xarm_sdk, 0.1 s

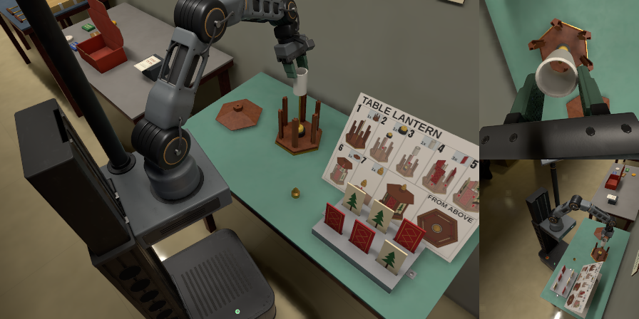R 568 115 1086, 7 -34 -94, -98 -22 0, 44. Base. Camera -14 -669 1754, 26 62 -74, 86 -49 -11
arm.set_servo_cartesian([567.6, 115.0, 1086.0, 179.7, -20.3, -77.4])
arm.set_gripper_position(397)
base.move(0.0, 0.0, 0.0)

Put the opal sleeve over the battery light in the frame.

arm.set_servo_cartesian([567.4, 116.8, 1064.4, 180.1, -20.6, -77.5])
arm.set_gripper_position(375)
